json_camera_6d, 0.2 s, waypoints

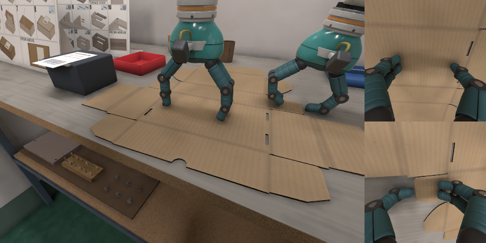R 234 -31 371, -15 77 62, -91 -35 21, 44, tips 0 -31 128, 12 30 131, -12 30 131. L 23 -33 348, 1 83 56, -92 -21 32, 101, tips 0 61 145, 12 -57 146, -12 -57 146. Base. Head 2 35. Camera 188, 0 -82 -57
{"right": {"position": [0.234, -0.031, 0.371], "rotation": [-0.379, 0.530, -0.759, -0.913, -0.349, 0.212], "gripper": 0.044, "thumb": [0.000, -0.031, 0.128], "index": [0.012, 0.030, 0.131], "middle": [-0.012, 0.030, 0.131]}, "left": {"position": [0.023, -0.033, 0.348], "rotation": [-0.386, 0.523, -0.760, -0.922, -0.209, 0.325], "gripper": 0.101, "thumb": [0.000, 0.061, 0.145], "index": [0.012, -0.057, 0.146], "middle": [-0.012, -0.057, 0.146]}, "base": [0.000, 0.000, 0.000], "head": [0.036, 0.605]}

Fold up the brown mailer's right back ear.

{"right": {"position": [0.226, -0.032, 0.376], "rotation": [-0.376, 0.529, -0.761, -0.912, -0.355, 0.204], "gripper": 0.044, "thumb": [0.000, -0.032, 0.130], "index": [0.012, 0.030, 0.130], "middle": [-0.012, 0.030, 0.130]}, "left": {"position": [0.022, -0.023, 0.355], "rotation": [-0.379, 0.518, -0.767, -0.925, -0.211, 0.315], "gripper": 0.100, "thumb": [0.000, 0.058, 0.146], "index": [0.012, -0.060, 0.146], "middle": [-0.012, -0.060, 0.146]}, "base": [0.000, 0.000, 0.000], "head": [0.035, 0.604]}
